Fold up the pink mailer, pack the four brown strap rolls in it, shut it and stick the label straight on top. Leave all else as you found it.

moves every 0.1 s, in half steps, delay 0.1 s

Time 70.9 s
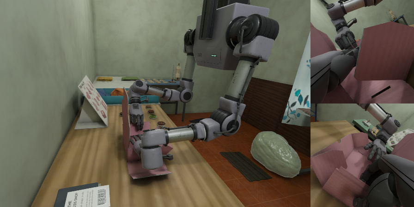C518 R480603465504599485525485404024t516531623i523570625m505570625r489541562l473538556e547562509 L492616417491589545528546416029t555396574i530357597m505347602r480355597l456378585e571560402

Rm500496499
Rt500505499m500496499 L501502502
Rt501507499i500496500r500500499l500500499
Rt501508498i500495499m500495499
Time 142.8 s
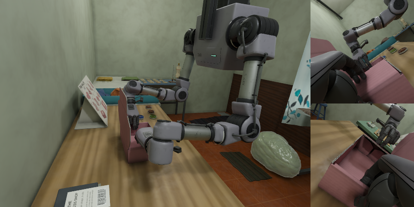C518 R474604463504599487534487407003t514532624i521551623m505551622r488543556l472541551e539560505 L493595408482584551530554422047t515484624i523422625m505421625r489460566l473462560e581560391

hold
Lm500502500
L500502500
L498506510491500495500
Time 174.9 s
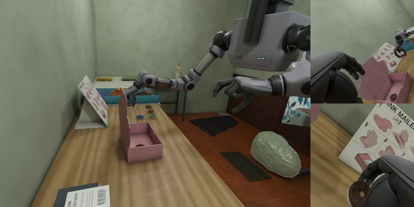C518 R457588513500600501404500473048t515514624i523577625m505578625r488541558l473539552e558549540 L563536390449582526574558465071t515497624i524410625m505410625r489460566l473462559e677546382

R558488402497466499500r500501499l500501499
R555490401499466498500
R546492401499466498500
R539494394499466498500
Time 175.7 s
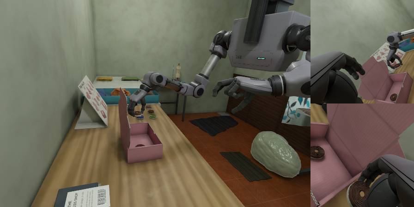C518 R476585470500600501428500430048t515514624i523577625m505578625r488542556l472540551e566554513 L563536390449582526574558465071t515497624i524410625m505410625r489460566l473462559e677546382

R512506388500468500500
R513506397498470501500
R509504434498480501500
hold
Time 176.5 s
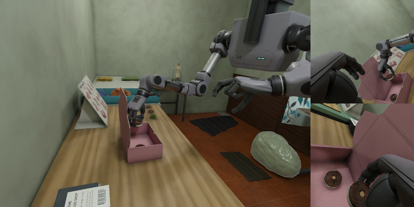C518 R479587444500600500449500414048t515514624i523577625m505578625r488542556l472540551e564547495 L563536390449582526574558465071t515497624i524410625m505410625r489460566l473462559e677546382

R500524500
R502564499
R502594499
R502598499
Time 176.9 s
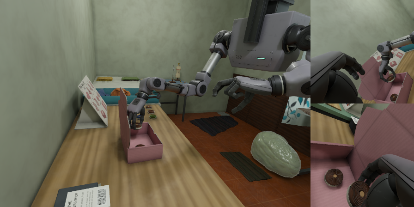C518 R479592444500600500449500414048t516514624i523577625m505578625r488543555l472540551e564547496 L563536390448582526574558465071t515497624i524410625m505410625r489460566l473462559e677546382

R500582500
R500556500
R498530501
R498512501
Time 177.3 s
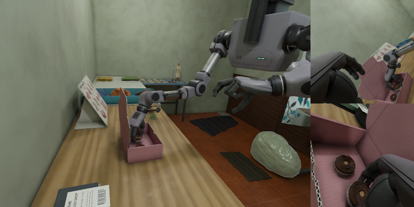C518 R479610444500600500449500414048t516514624i523577625m505578625r488543555l472540551e563547496 L563536390449582526574558465071t515497624i524410625m505410625r489460566l473462559e677546382

R500502500
hold
hold
Rt501512499i500494500m500494499
Rt499500500i500499500m500499500
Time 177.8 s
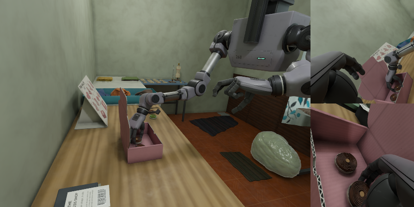C518 R479611444500600500449500414048t516514624i523577625m505578625r488543555l472540551e562547496 L563536390449582526574558465071t515497624i524410625m505410625r489460566l473462559e677546382

Rt500499500i500501500m500501500
hold
Rt501500500i500501500m500501500
Ri500501500m500501500
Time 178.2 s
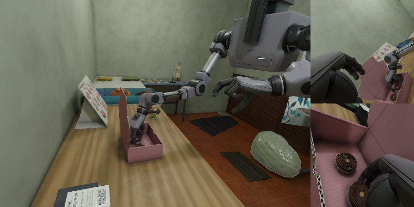C518 R479611444500600500449500414052t515511624i523579625m505579626r488543555l472540551e562547496 L563536390449582526574558465071t515497624i524410625m505410625r489460566l473462559e677546382

Rt500496500i501505500m500505500r500500501
Rt499492500i501509500m500509500r500498505l500499504
Rt499491500i501510500m500510500r500499505
Rt500495500m500506500r500499505l500499505
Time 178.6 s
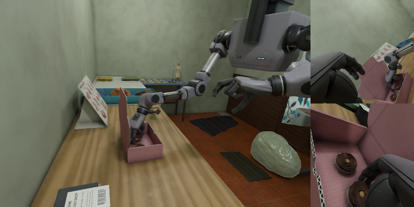C518 R479611444500600500449500414060t515508625i524584625m505584626r488543557l472540551e562547496 L563536390449582526574558465071t515497624i524410625m505410625r489460566l473462559e677546382

Rr500499505l500499504
Rr500499505l500499504
Rr500499504l500499503
hold
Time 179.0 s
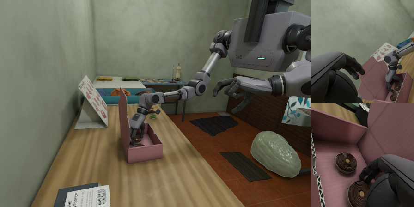C518 R479611444500600500449500414072t515503624i524590625m505590626r489541564l473538557e562547496 L563536390449582526574558465071t515497624i524410625m505410625r489460566l473462559e677546382

R500474500
R500432500
R499402503
R500392509502498499500
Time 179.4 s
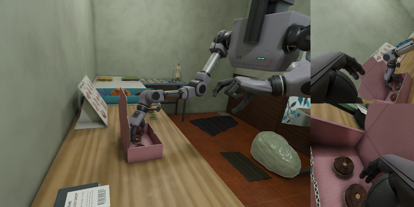C518 R479605444499600500449500414072t515503624i524590625m505590626r489540566l473538559e564547496 L563536390449582526574558465071t515497624i524410625m505410625r489460566l473462559e677546382

R497408532501494497500
R491436566499488498500
R488468596499484498500
R487488610502482499500
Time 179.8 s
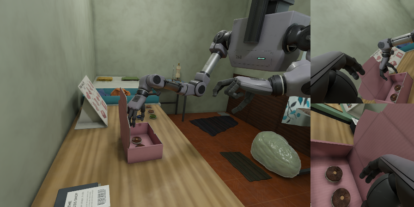C518 R479586451500600500452500412072t515503624i524590625m505590626r489540566l473538559e562548501 L563536390448582526574558465071t515497624i524410625m505410625r489460566l473462559e677546381

R487498610502482499500
R489500609499480498500
R493502612499480498500
R499504611500480500500
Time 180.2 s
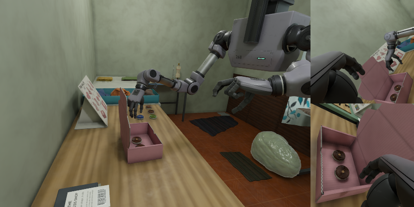C518 R476584474500600500465500406072t515503624i524590625m505590626r489540566l473538559e557550522 L563536390449582526574558465071t515497624i524410625m505410625r489460566l473462559e677546381

R509508608500482500500
R518512609499482498500
R523514606499482498500
R527516604500480500500
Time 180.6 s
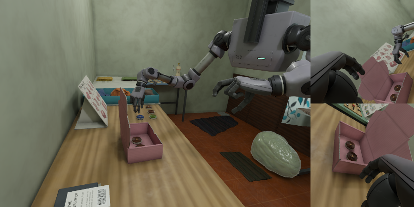C518 R478586497500600500478500402072t515503624i524590625m505590626r489540566l473538559e556546545 L563536390449582526574558465071t515497624i524410625m505410625r489460566l473462559e677546381

R529518604500482500500
R529518604499482498500
R527516604499482498500
R527516604500480500500
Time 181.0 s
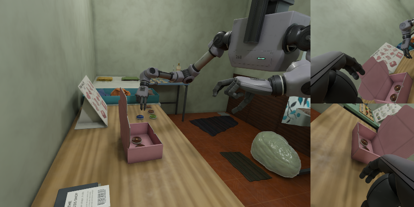C518 R484589519500600500492500400072t515503624i524590625m505590626r489540566l473538559e559538567 L563536390449582526574558465071t515497624i524410625m505410625r489460566l473462559e677546381

R530518605500480500500
R529516604500482500500
R530516605501482497500
R530516605501482497500
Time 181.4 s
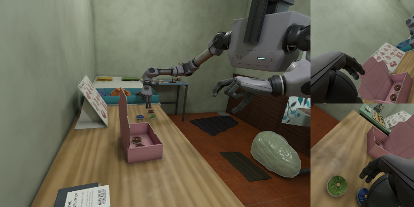C518 R489593541499600500506500400072t515503624i524590625m505590626r489540566l473538559e562527583 L563536390449582526574558465071t515497624i524410625m505410625r489460566l473462559e677546381

R522514580500486500500
R511506541500492500500
hold
hold
